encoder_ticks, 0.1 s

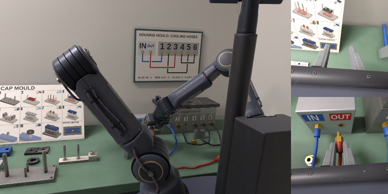R joints -29 45 13 104 83 -45 107, 533 54 86, 72 4 -69, 6 -100 0, 14. L joints 73 18 75 86 141 -45 2, 561 401 287, 70 0 -71, 0 -100 0, 39. Torso joints 528. Base. Camera -525 389 526, 93 -26 -25, -26 -97 4
1719,2563,2198,3232,2993,1536,3268,14,2880,2251,2898,3022,3657,1535,2065,39,528,0,0,2048

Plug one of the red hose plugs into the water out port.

1719,2604,2185,3199,2986,1521,3297,1,2881,2251,2899,3022,3658,1535,2065,39,528,0,0,2048
